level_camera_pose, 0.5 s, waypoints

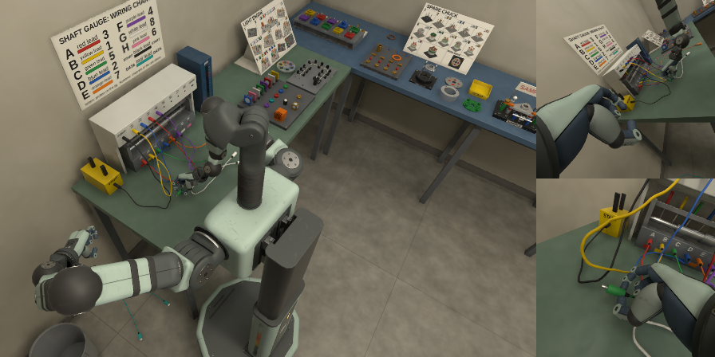R -265 1220 860, -32 86 -41, -78 1 62, 3, tips 13 27 90, 20 47 91, 6 38 53, -8 36 47. L -436 1004 503, 21 91 36, 15 34 -93, 14, tips 14 -21 90, 14 -58 91, 6 -37 62, -8 -34 55. Base. Camera 2106, 7 79 62, 100 -8 0
R434805465468586459422501562003t500500500i500500500m500500500r500500500 L391751376521591536515534407014t500500500i500500500m500500500r500500500 B500500500

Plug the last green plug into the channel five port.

R426808463469586459422501562000t503511495i498491494m500500501r500501500 L391751376521591536515534407013i500499500m500501500
